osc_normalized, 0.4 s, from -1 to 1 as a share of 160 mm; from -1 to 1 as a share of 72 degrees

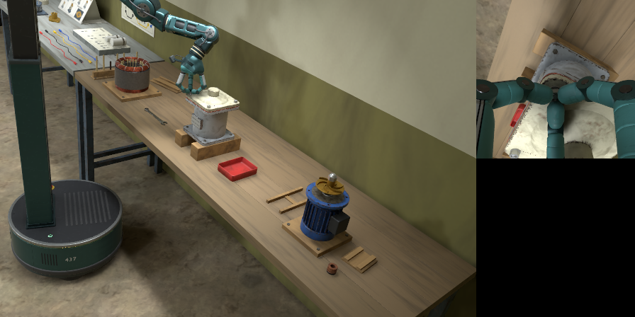R 490 -283 228, 0 0 -100, 95 30 0, 8, tips 0 -12 136, 10 6 136, -11 7 136. Base. Camera -3 -1971 986, 35 79 -51, 94 -33 13

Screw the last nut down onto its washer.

[0.003, 0.003, 0.000, -0.001, 0.001, 0.175, 0.86, 0.000, -0.047, 0.019, 0.056, 0.037, 0.038, -0.062, 0.044, 0.044, 0.000, 0.000, 0.000]
